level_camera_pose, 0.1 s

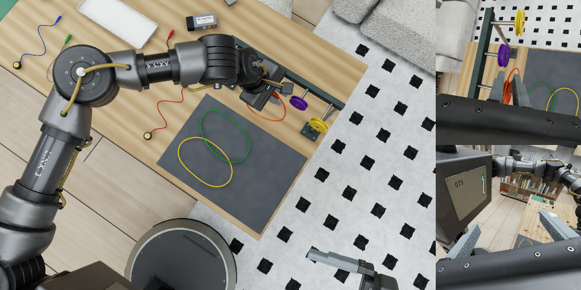R 143 583 -122, -92 29 27, 16 -36 92, 110. L 155 834 292, 56 83 -2, -54 34 -77, 16. Camera 1166, 0 98 20, 100 0 0
R536646220408529527516464592110 L539708323556583498446534423016

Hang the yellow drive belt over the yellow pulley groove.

L538707322556583498447534422016
